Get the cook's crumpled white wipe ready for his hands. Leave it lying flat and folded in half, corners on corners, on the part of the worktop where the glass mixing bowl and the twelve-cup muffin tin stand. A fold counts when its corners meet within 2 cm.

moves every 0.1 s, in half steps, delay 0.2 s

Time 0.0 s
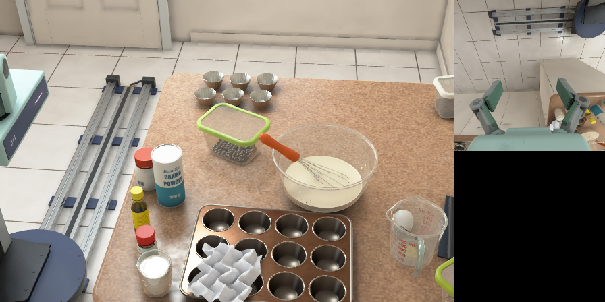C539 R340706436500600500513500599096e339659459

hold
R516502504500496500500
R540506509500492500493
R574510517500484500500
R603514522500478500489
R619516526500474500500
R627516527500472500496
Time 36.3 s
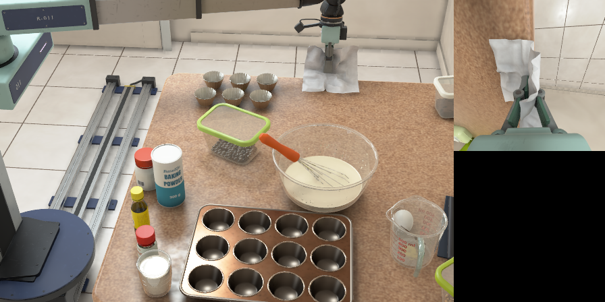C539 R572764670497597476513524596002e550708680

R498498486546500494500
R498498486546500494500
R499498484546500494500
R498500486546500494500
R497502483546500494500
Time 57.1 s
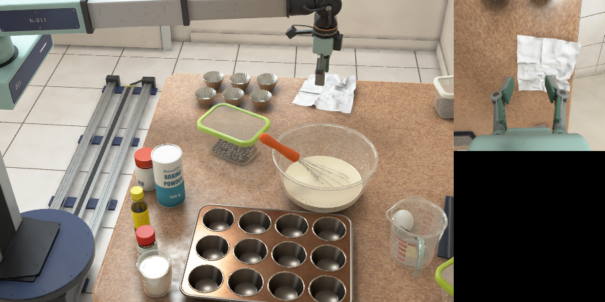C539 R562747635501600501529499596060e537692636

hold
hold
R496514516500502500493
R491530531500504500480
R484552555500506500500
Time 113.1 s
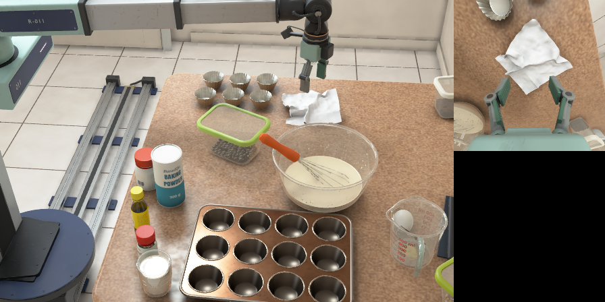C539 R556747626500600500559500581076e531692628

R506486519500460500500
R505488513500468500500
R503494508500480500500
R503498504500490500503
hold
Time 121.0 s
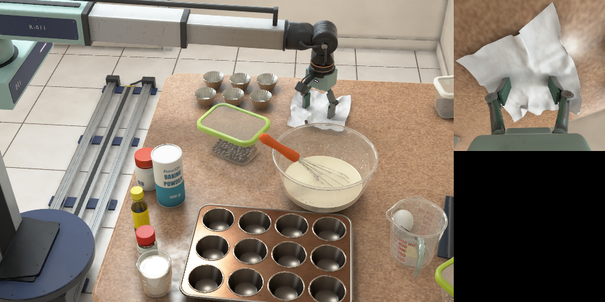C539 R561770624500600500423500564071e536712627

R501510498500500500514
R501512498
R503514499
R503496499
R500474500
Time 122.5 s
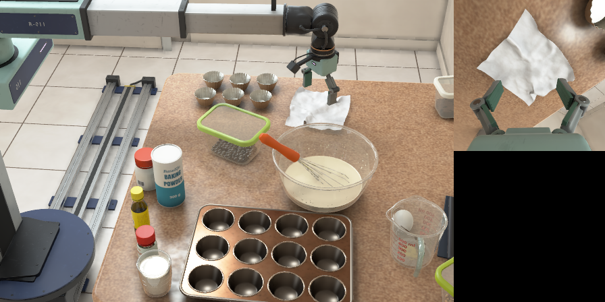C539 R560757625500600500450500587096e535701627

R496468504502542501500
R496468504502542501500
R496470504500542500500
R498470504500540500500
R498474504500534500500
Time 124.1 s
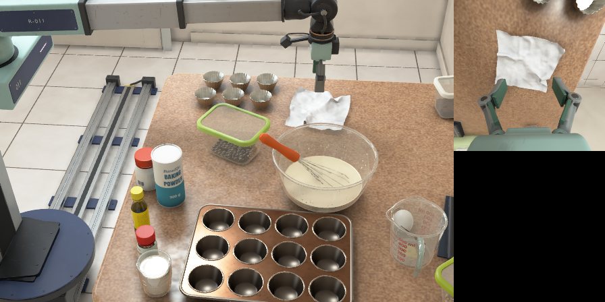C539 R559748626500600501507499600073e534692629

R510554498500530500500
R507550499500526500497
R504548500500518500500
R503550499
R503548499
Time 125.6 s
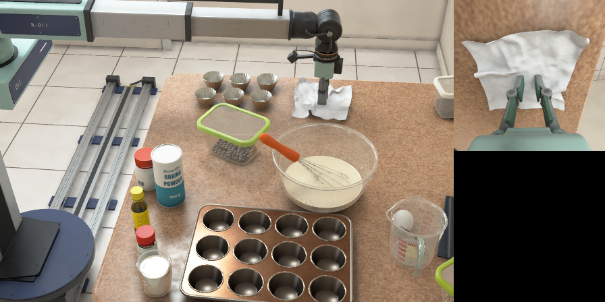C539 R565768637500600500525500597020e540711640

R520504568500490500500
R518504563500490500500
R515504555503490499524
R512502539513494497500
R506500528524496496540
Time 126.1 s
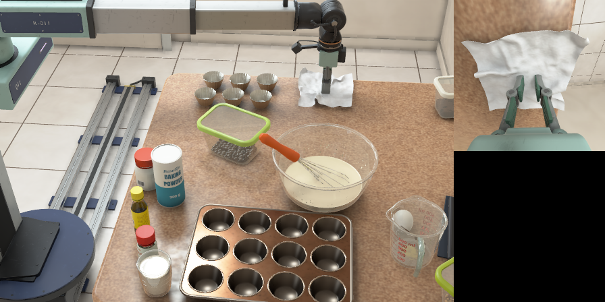C539 R569768652500600500517500599021e545711653

R505500522529498496535
R504498524529500496532
R504502533514500498500
R505510536498500499516
R505518536481500502500
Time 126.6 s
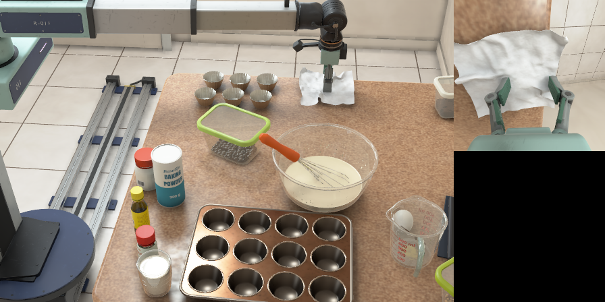C539 R571768660502599515513485598079e545711652

R505524529469500505500
R504526520462500505500
R502526510456500507500
R500524509454500506500
R502524510453500506496
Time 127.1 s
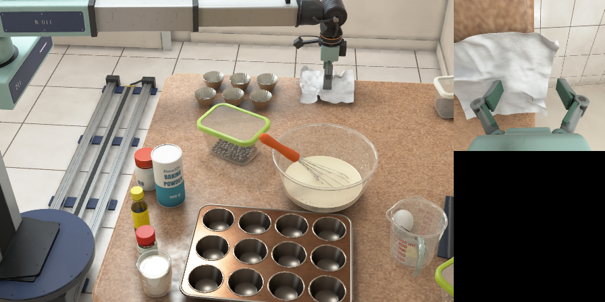C539 R572772667500600502513498599095e547714664

R502522510453500506500
R501520507452500507492
R502518505452500507500
R501522507453500506494
R502518505453500506500
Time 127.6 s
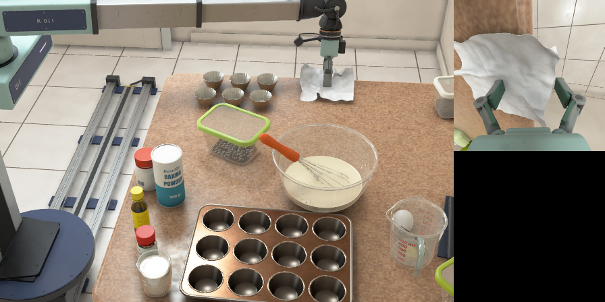C539 R572775668496594467512533593088e550720683

R500520504454500506491
R501516503454500506500
R502518505456500507489
R502514505454500506500
R501516507459500506486
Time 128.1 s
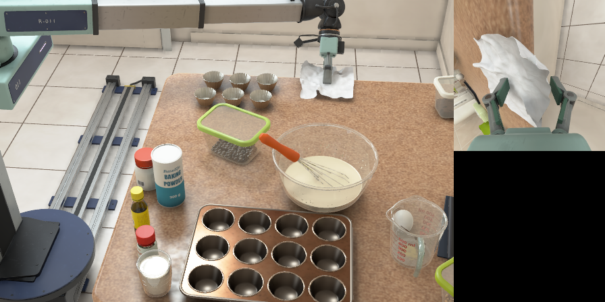C539 R572777669492578438511563577076e553732700

R503508508471500505500
R503508513487500503484
R503502513
R504504515504500500484
R504502515
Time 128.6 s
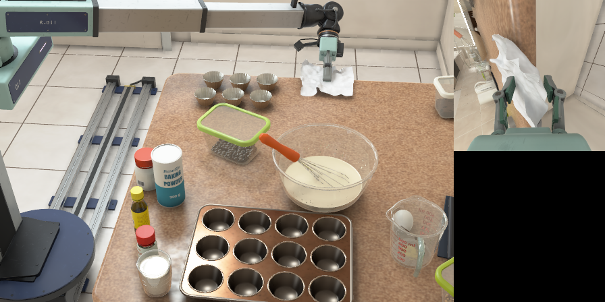C539 R572776670489554417508584554054e555742711

R504504515506500501490
R503502513506500501490
R503502513506500501490
R503500513504500500490
R502500510504500500490
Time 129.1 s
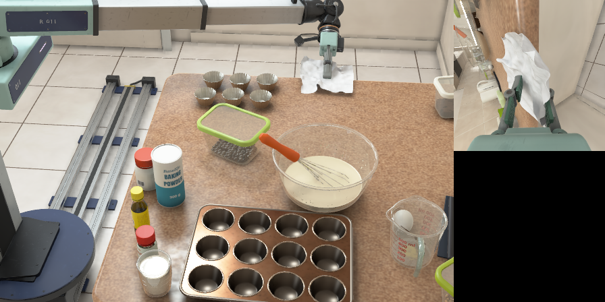C539 R573773672489553416508585553026e555739713

R502498505504500502492
R500490500502500501500
R500482500502500501495
R501484503
R501490503
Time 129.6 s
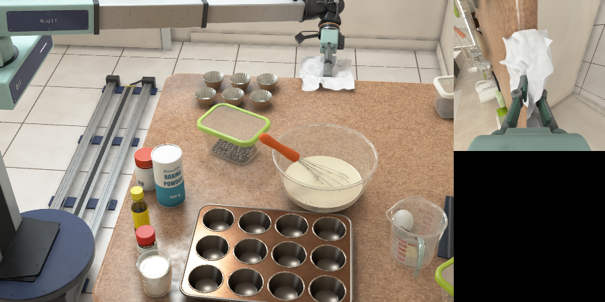C539 R573772674489555417507584554007e556737714

hold
hold
R500500500
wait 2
R499488493503500499500
R496476480507500499500
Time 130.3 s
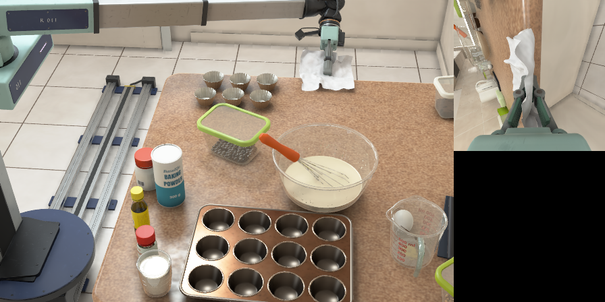C539 R573770674489555417507583555002e556735715

R494476454508500497500
R491486428
R490498412503500499500
R489500410503500499500
R489500423510500498500
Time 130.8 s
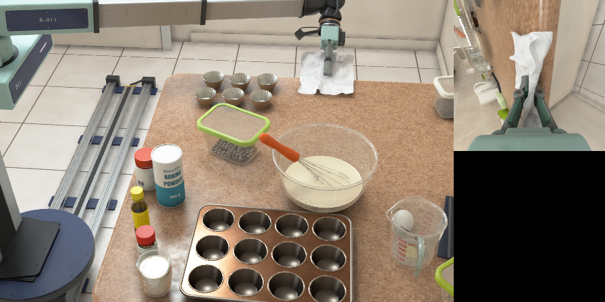C539 R572766668489558419508581558002e554730708

R491502437517500497500
R494502457529500496500
R496504471538500496500
R498502481543500494500
R496504485546500494500
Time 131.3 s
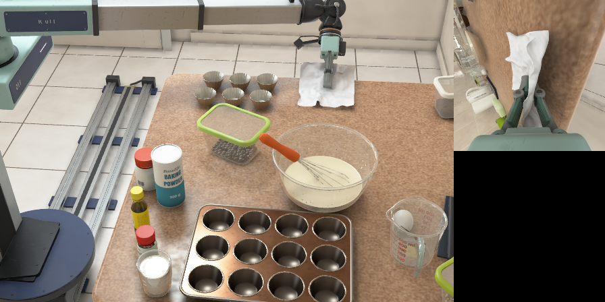C539 R570767651490568427509574567002e551727690

R497504487546500494500
R498502490546500494500
R499502493546500494500
R501502494546500494500
R499502493546500494500
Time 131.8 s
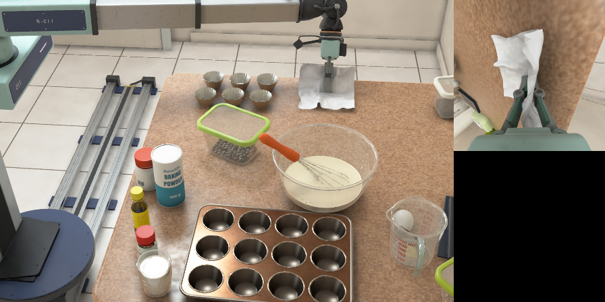C539 R570767649494588453512547587002e549717674

R499502493546500494500
R499502493546500494500
R500502496543500494500
R500500496536500495500
R499500497527500495500
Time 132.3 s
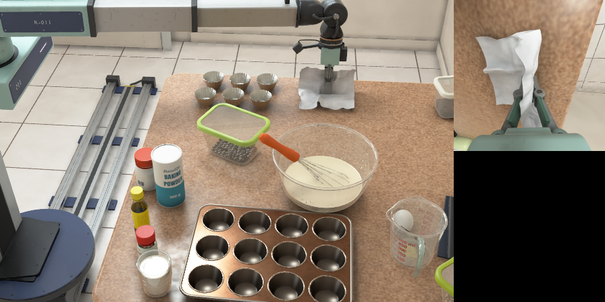C539 R570768647498599485513515598002e546711657

R499500497517500497500
hold
hold
hold
hold
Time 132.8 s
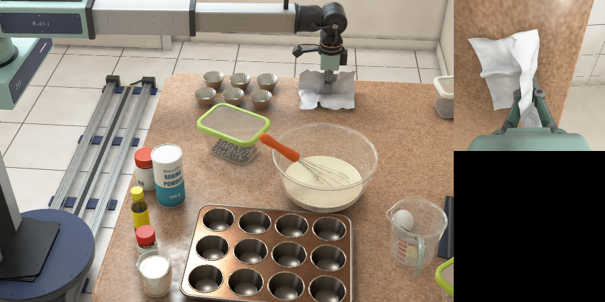C539 R569768647500600501513499599002e544710647

hold
hold
R500502500
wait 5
R501500498507500499500
R500500496514500498500
R499500493526500497500
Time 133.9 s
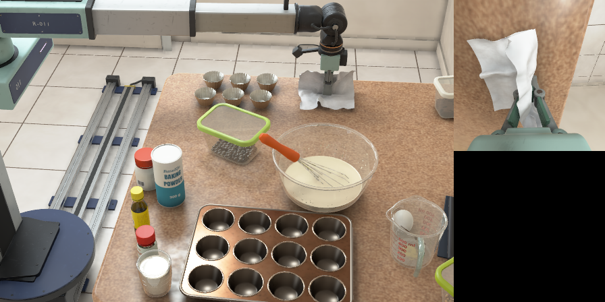C539 R569768647500600501513499599002e544710647

R498498495536500495500
R498498495541500494500
R498498495543500494500
R499498493546500494500
R501498494546500494500
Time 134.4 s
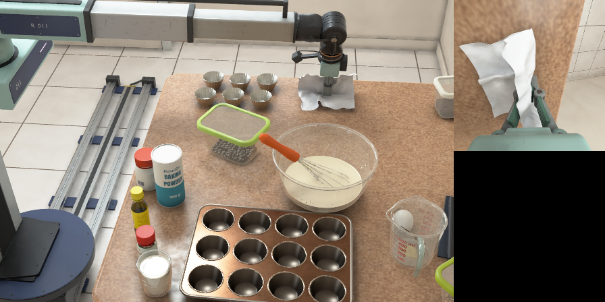C539 R569768646503597523513477597002e543711636

R500496491546500494500
R499498493544500493500
R499498493543500494500
R499500493545500495500
R500498491545500495500
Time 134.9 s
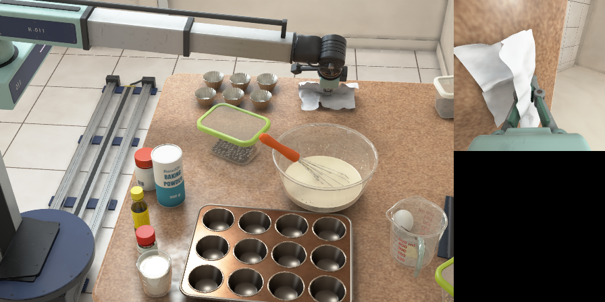C539 R569767644507584553511446584002e541717619

R499498493546500494500
R499500493544500493500
R499500493541500494500
R499500493536500495500
R500500496527500495500
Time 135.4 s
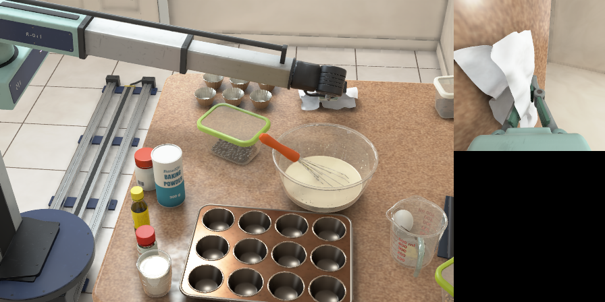C539 R569767643510565575509424564002e539728605

R501500498517500497500
hold
hold
hold
R499498502500500500511
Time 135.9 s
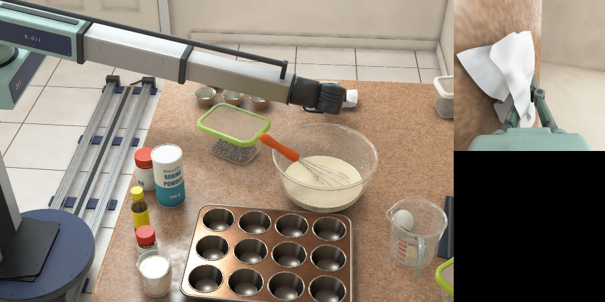C539 R569767642512549586506413549002e538735599

R499494502
R501490503
R500488500
R498488486
R495486471
R494482454497500501500
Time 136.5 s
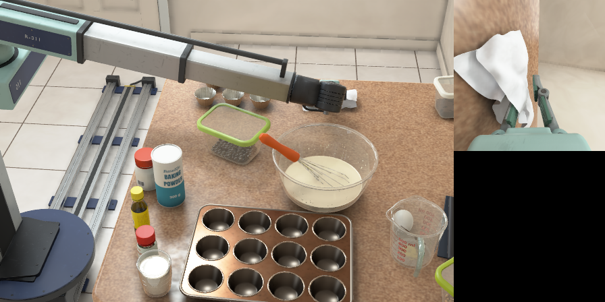C539 R569766642512549586506413549013e538734599

R494476445495500502500
R493466438490500502500
R492458436487500503503
R493456443484506505500
R495462460482514509508
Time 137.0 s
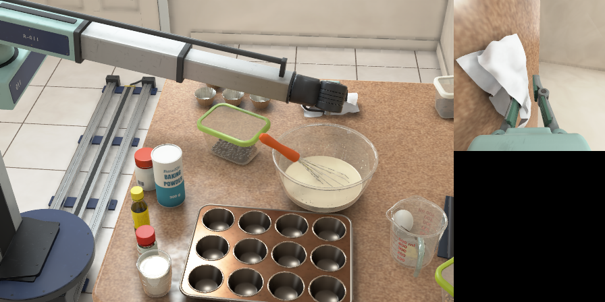C539 R568761633511552585507414551013e537729591

R498474481481522515500
R501484494482530518506
R502490501483534521500
R502494505483536521505
R503494508485536522500
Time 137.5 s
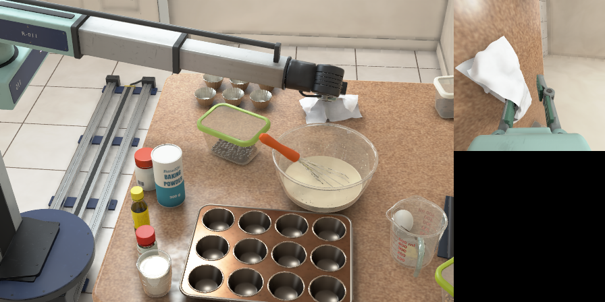C539 R567754625517564575523424561027e534717589

R502494510485536522505
R502492510483536521500
R502494510483536521505
R502494510483536521500
R502494510485538522505
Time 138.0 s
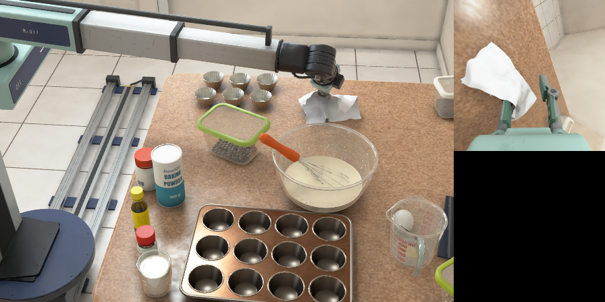C539 R567753626524576561550437559041e530710597

R502494510483538521500
R501494512483536521505
R501494512483536521500
R502494510485536522505
R502494510485536522500
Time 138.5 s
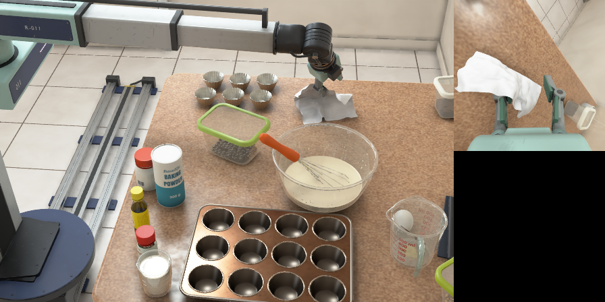C539 R568751629525586544574454549054e529703608

R502492510483536521506
R502492510483536521500
R501492512483536521505
R501494512483536521500
R499494511483536521505
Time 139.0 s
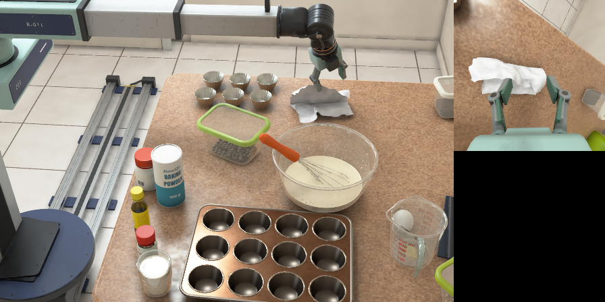C539 R568750631521594526591471530068e531697618

R499494511485536522500
R499492511485536522505
R502492510483536521500
R501492512484536519500
R500494509487532518503
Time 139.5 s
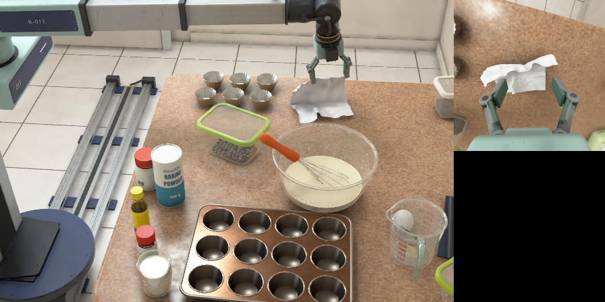C539 R568748633510599511599489506081e536694629

R499496506488526514500
hold
R500498504
R500498500499502502500
hold
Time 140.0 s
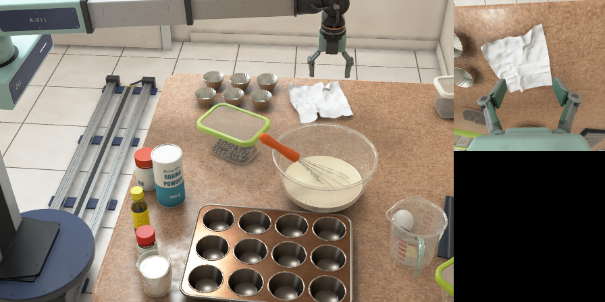C539 R568747635501600501599499487084e542692636

R500500500
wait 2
R500504500500490500497
R497506501500478500500
R497510501500466500500
R496510503500460500490
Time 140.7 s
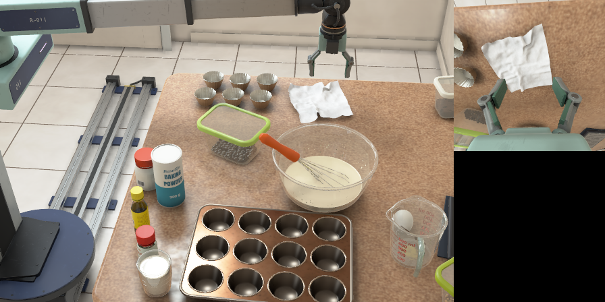C539 R568747635500600501599500488084e543692636

R496512503500456500500
R495512502500454500494
R496512500500452500500
R496514500500452500496
R496514500500452500500
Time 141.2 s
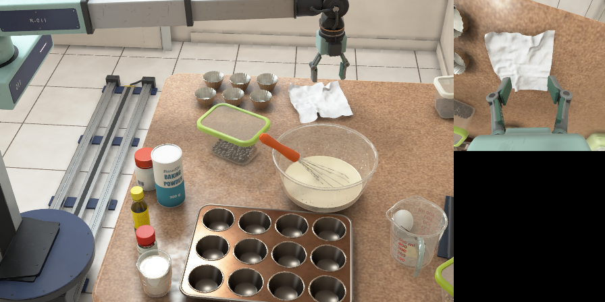C539 R567749635500600501599500514068e542694637

R495514502500454500495
R495512502500454500500
R496514503500454500495
R497514501500452500500
R496514500501452498496
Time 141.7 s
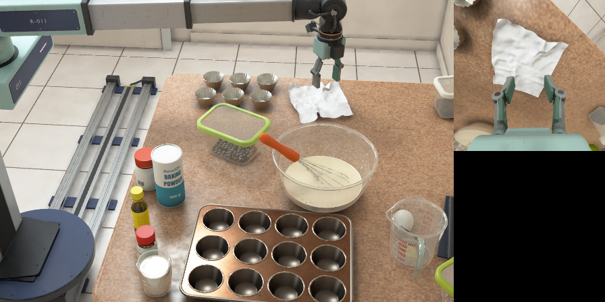C539 R566752635500600501588500548056e541696637

R496512500501454498500
R495512502500454500495
R496512503500454500500
R496512503500452500495
R495512502500452500500
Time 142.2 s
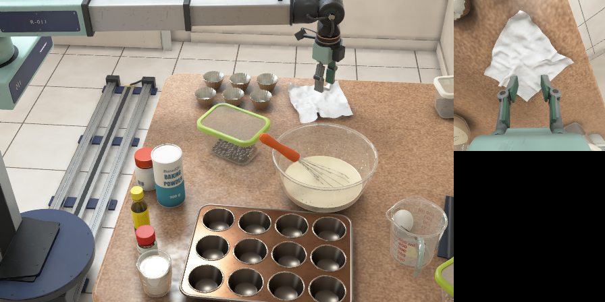C539 R565755636500600501563499577041e540699637

R496512500500454500495
R496514500500454500500
R496514500500454500495
R496514500500452500500
R496512503500452500496
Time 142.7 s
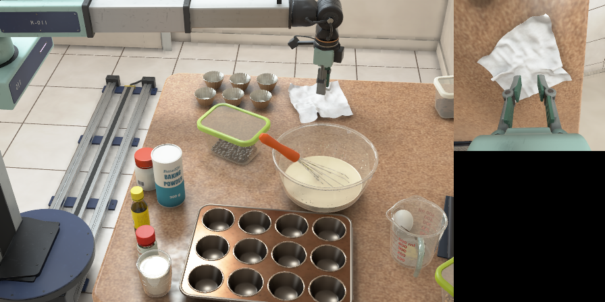C539 R564758636500600501532499595031e539701637

R497512501500454500500
R497514501501456498500
R497524501501466498500
R497534501500478500500
R497542501
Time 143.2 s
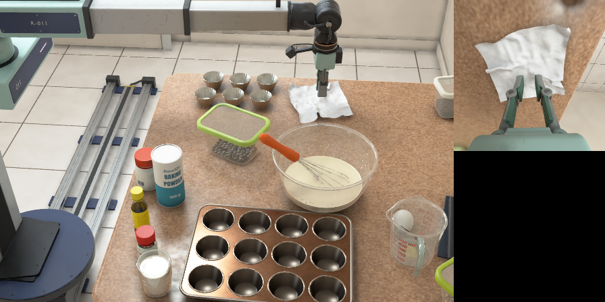C539 R563761636500600501497499600021e539704637

R500542504
R506530519500504500500
R514516536500512500500
R520508554500518500497
R524506563500522500496
